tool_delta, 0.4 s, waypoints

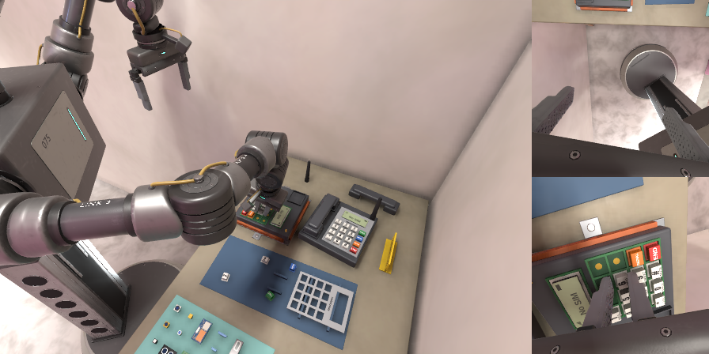R -22 698 550, -14 97 17, -88 -20 43, 19. L -249 360 649, 0 100 0, -62 0 -79, 110. Base. Camera 754, -1 71 70, 100 1 0

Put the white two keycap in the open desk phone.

R499502494 L500500500 B500500500
